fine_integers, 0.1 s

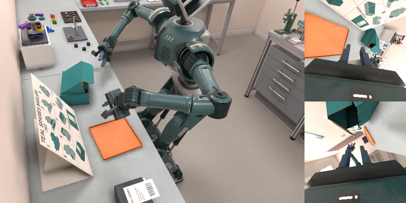R 416 -181 130, 37 93 -7, -31 5 -95, 30. L 471 310 204, 34 -60 -72, 23 -69 68, 30. Base. Camera 589 1096 915, -29 -71 -64, -95 31 8
41601,-18120,12977,-15431,5604,-492,3007,47124,31033,20414,23596,4452,3030,2990,0,0,0

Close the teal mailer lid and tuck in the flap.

42408,-20052,12926,-15720,3073,-1590,5006,48373,25972,20424,25132,3507,2165,6990,4,7,0
